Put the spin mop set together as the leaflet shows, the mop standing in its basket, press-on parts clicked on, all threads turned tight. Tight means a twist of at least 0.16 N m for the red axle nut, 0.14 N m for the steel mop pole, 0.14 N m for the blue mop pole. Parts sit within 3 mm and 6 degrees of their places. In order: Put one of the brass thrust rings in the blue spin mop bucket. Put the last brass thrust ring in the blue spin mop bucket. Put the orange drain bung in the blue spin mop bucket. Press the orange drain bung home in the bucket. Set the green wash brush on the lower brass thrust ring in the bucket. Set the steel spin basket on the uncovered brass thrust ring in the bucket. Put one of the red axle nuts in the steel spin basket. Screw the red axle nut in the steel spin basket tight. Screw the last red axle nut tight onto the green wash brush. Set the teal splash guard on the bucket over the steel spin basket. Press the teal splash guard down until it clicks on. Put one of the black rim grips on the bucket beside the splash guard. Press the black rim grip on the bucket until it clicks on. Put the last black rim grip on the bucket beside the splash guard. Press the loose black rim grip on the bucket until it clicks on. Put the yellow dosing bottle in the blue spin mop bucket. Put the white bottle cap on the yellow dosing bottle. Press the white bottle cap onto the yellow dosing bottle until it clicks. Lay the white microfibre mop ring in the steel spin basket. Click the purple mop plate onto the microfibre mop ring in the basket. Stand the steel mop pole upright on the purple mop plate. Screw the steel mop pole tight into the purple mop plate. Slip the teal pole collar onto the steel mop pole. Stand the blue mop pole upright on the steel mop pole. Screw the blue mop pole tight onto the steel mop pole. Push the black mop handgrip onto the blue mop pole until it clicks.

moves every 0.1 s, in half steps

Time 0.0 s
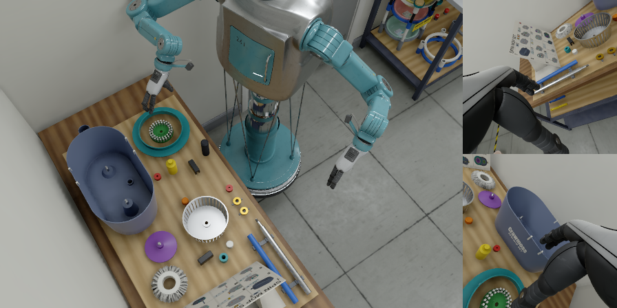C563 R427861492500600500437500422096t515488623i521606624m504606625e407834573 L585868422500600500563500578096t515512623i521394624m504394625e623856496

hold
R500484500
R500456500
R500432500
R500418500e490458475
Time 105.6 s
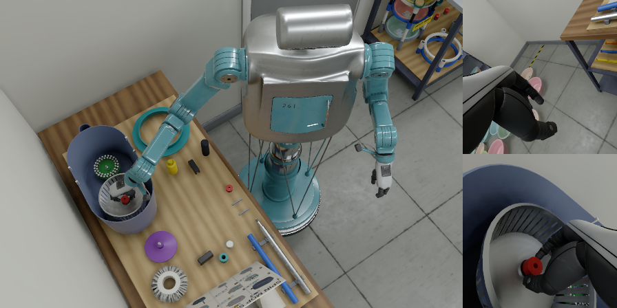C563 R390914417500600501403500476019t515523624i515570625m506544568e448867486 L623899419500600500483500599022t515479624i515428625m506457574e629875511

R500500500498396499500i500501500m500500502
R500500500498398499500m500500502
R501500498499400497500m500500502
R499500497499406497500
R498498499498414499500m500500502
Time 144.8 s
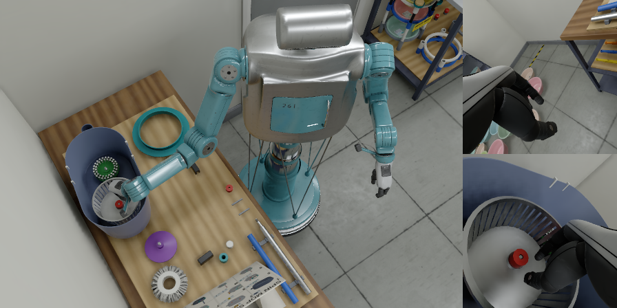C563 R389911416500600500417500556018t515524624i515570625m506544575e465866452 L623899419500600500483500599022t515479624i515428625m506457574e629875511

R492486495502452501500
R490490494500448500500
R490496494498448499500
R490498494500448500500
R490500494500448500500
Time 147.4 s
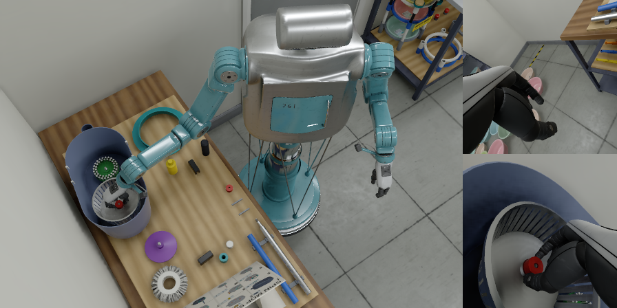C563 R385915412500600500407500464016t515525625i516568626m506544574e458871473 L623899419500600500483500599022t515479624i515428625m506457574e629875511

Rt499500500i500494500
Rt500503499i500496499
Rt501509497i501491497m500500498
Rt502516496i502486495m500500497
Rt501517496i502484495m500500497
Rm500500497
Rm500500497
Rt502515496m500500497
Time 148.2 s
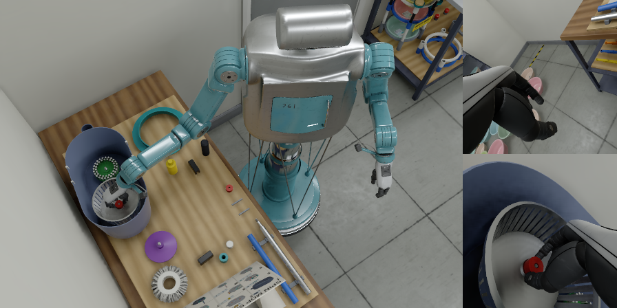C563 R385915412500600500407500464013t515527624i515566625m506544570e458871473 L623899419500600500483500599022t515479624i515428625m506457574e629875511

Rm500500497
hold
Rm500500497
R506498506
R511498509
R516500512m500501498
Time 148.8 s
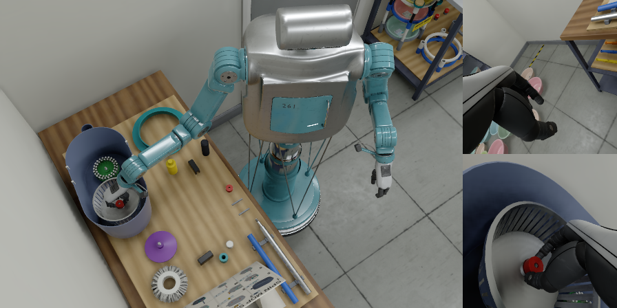C563 R386915413500600500407500464013t515527624i515566625m507544565e459872474 L623899419500600500483500599022t515479624i515428625m506457574e629875511

R518498513
R518498513
R516500512
R516498512
R515498514
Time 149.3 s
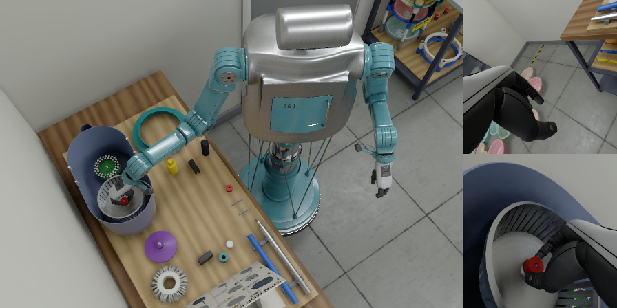C563 R390915415500600500407500463013t513527624i516566625m507545563e463874477 L623899419500600500483500599022t515479624i515428625m506457574e629875510

hold
R504498505
hold
Rt505515496m500500499
Rt504511497i501488497
Rt501504499i500496499m500500499
Rt500499500i500501500m500500501
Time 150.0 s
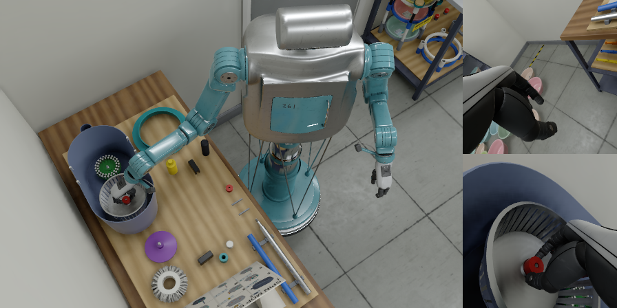C563 R391915416500600500407500463014t513527624i515568626m507545563e464875478 L623899419500600500483500599022t515479624i515428625m506457574e629875511

Rt500498500i500501500m500500501
Rt500498500i500501500
Rt500497500i500501500
Rt500497500i500502500
hold
hold
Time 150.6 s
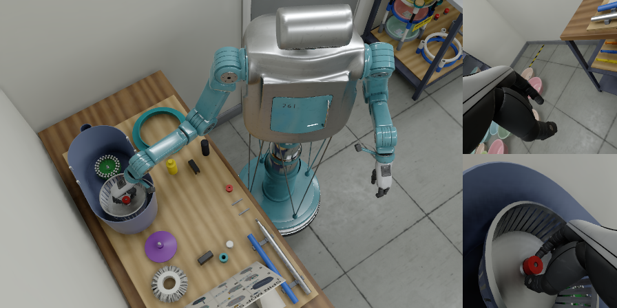C563 R391915417500600500407500464020t513523624i515571626m507545564e464875478 L623899419500600500483500599022t515479624i515428625m506457574e629875511

Rt501499500m500499503
Rm500500506
Rt502499500m500500506
R498496499m500500506
R500476500m500499505
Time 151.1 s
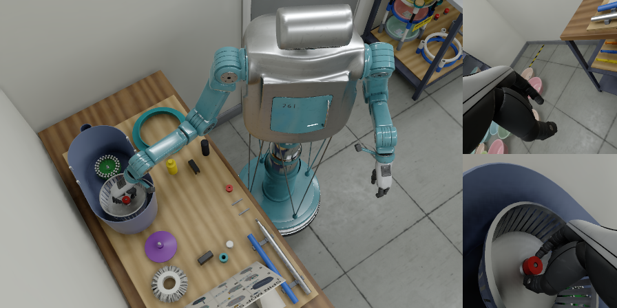C563 R391914417500600500407500464020t515522624i516572626m507544571e464875478 L623899419500600500483500599022t515479624i515428625m506457574e629875511

R504454500500498500500t501497500i500502499
R516440501500490500500t500496500i499503499
R531432503500478500500m500500501
R556428505500462500500i500502500e490500541
R575428505500450500500
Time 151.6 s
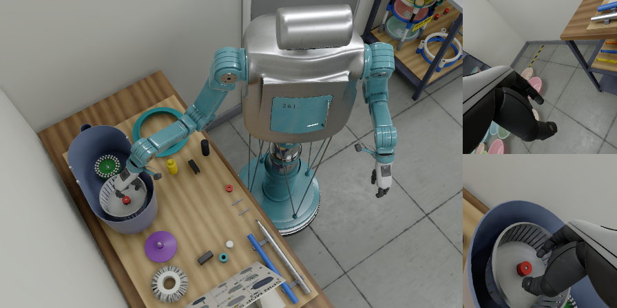C563 R400897417500600500416500445025t515519624i515575625m507543574e462874483 L623899419500600500483500599022t515479624i515428625m506457574e629875510

R586430507501442498500
R590436507501442498500
R597452504501442498500
R602472503501440498500
R608498502501442498500
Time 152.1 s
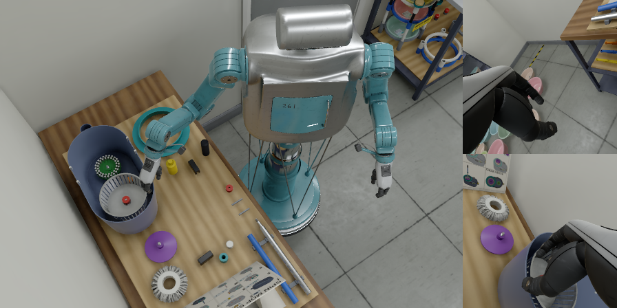C563 R425884419499600500456500410025t515519624i515575625m507543574e461874494 L623899419500600500483500599022t515479624i515428625m506457574e629875510

R612522500499444497500
R610540499499446497500
R607552499499450497500
R604562504501452498500
R600566514500452500500e507484559
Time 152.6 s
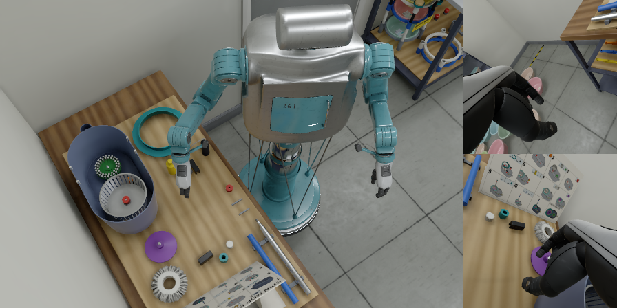C563 R454897419499600500502500400025t515519624i515575625m507543574e469874506 L623899419500600500483500599022t515479624i515428625m506457574e629875510

R597568523498450499500
R593570533499450497500
R586572540499452497500
R580574546501452498500
R573572549500454500500
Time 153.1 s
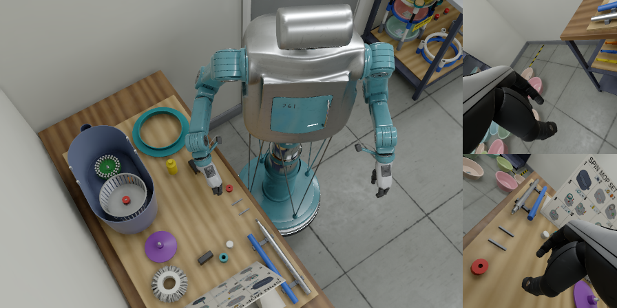C563 R478916429500600500546500411025t515519624i515575625m507543574e469869520 L623899419500600500483500599022t515479624i515428625m506457574e629875510

R566566549500456500500
R554554541501464498500
R540540530501474498500e499494509
R523522517500486500500
hold
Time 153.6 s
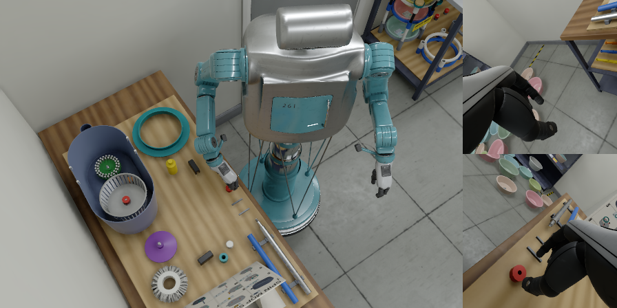C563 R488927438500600500566500425025t515519624i515575625m507543574e469866524 L623899419500600500483500599022t515479624i515428625m506457574e629875511

hold
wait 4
R499498497
hold
R500500500
hold
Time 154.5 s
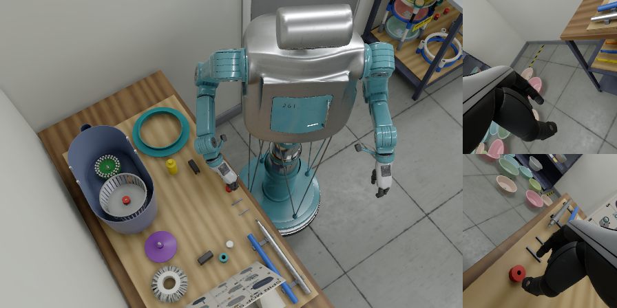C563 R488927437500600500566500425025t515519624i515575625m507543574e469867524 L623899419500600500483500599022t515479624i515428625m506457574e629875511

R500504500
R499522502
R501540503
R501542503
R502538501t501502500i500498500
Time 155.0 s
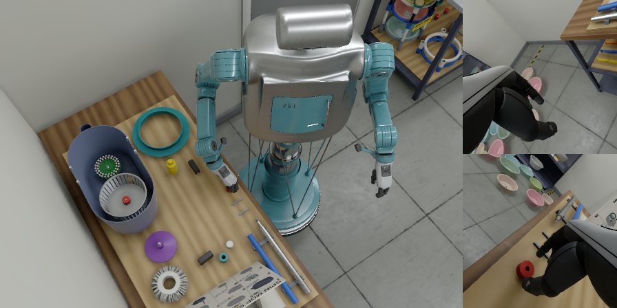C563 R488934438500600500566500425025t515519624i515575625m507543574e469867523 L623899419500600500483500599022t515479624i515428625m506457574e629875511

R500536500t501504500
R500532500t501502500i500499500
R500518500t500503500i500498500
Rt500499500i499500500
hold
hold
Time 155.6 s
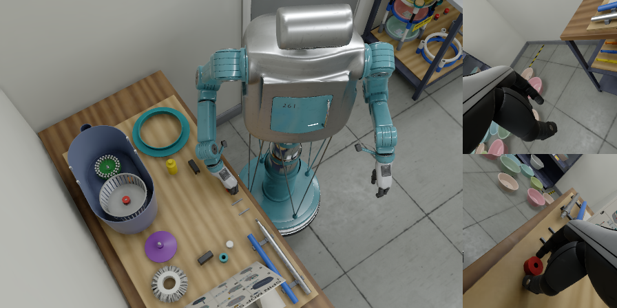C563 R488939438500600500566500425022t515521624i515573625m507543574e469868521 L623899419500600500483500599022t515479624i515428625m506457574e629875511

Rt500504500i500496500
Rt500504500
hold
Rt499503500i500495500
Rt499503500i500495500
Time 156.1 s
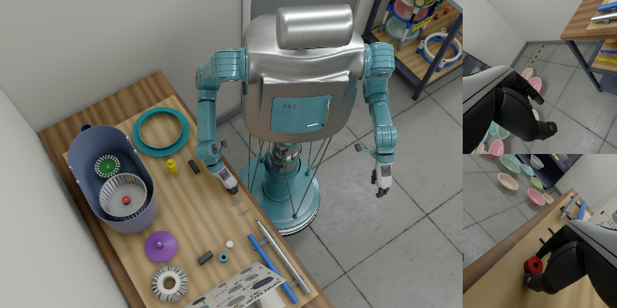C563 R488939438500600500566500425017t515525624i515571625m507543574e469868521 L623899419500600500483500599022t515479624i515428625m506457574e629875511

Rt500503500
Rt500503501i500494500
Rt500499500i500498499
Rt500503499i501493498
Rt501508497i502490497m500500497
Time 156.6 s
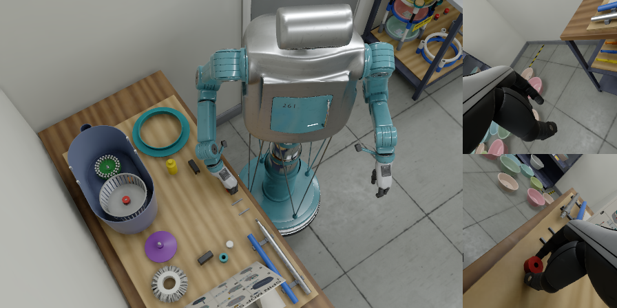C563 R488939438500600500566500425014t515526624i515568625m507543574e469868521 L623899419500600500483500599022t515479624i515428625m506457574e629875511

Rt501512497i502488497
Rm500500497
Rt501510498m500500497
Rm500500497
Rm500500497
Rm500500497
